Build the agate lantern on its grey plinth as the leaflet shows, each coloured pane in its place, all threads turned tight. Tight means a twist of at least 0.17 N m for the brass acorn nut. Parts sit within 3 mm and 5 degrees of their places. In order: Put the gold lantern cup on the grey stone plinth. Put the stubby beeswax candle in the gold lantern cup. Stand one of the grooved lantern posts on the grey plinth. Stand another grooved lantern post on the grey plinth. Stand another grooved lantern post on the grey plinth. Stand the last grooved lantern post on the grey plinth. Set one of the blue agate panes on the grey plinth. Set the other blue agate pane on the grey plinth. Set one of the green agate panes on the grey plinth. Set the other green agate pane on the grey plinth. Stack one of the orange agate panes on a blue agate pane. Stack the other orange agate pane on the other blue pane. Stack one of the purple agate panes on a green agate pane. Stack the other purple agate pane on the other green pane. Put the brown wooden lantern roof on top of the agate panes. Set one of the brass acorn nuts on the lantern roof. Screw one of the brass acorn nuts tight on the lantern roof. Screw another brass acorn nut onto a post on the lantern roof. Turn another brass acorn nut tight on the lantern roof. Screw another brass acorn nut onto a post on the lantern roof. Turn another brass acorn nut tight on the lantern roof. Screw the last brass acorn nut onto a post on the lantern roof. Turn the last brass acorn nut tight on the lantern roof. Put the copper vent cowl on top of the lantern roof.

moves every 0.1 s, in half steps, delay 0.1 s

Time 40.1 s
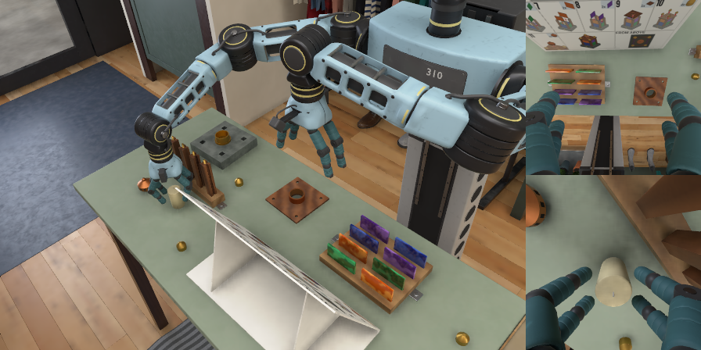C543 R419712468500600500600500506043t519470631i519530631m481529631r481470631e473635519 L510646423500600500432500574112t519566631i519434631m481434631r481566631e573609383

Rt500511500i500488500m500489500r500511500
Rt500501500i500500499m500489500r500511500
Rt500503499i500493498m500497499r500503499
Rt500508497i500486495m500491496r500509496
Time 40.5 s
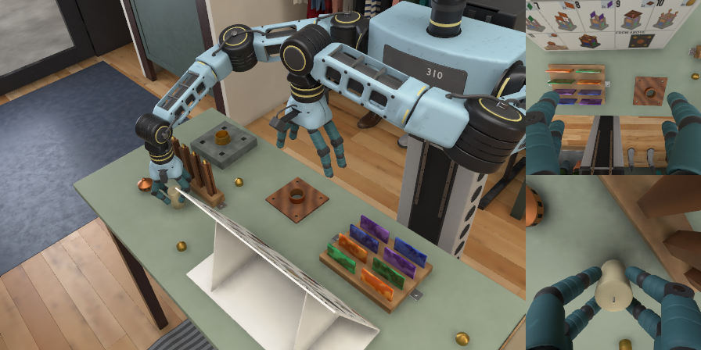C543 R420713468500600500600500506023t519481631i519520631m481515631r481484631e473635519 L510646423500600500432500574112t519566631i519434631m481434631r481566631e573609383

Rt500509497
Ri500489497r500508497
R504494500
R504480500m500494498
